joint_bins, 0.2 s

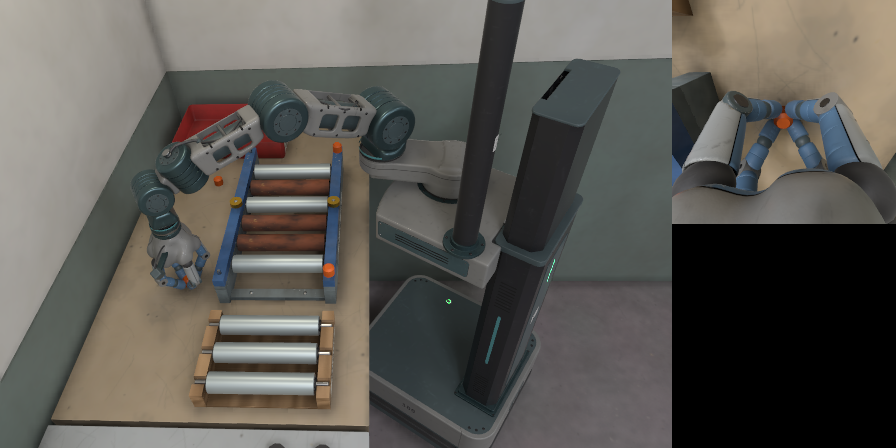R joints -24 -41 59 55 0 66 77, 426 541 19, 0 0 -100, 98 -19 0, 16, tips 0 -17 155, 15 0 156, 0 18 157, -20 0 156. Torso joints 586. Base. Camera -333 914 933, 45 -54 -71, -80 -60 -5

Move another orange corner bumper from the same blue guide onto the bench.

128 128 128 128 128 128 128 3 128 110 143 154 128 155 128 156 158 101 128 156 128 128 128 128
